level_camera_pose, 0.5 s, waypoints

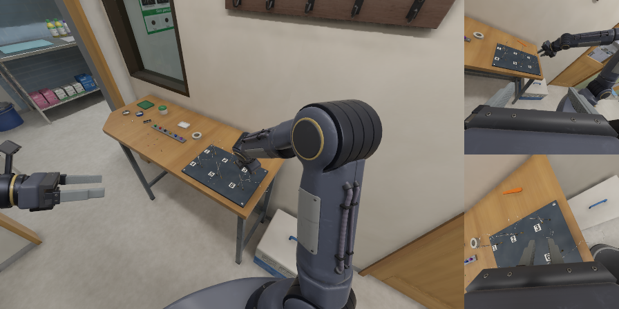R 63 574 526, 9 88 47, 59 33 -74, 26. L -334 377 276, 79 45 42, 60 -44 -67, 110. Camera 1558, 0 70 72, 100 0 0
R516644381509588547559533426026 L417594319579545542560456433110

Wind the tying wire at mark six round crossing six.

R526645365507594532485533407026
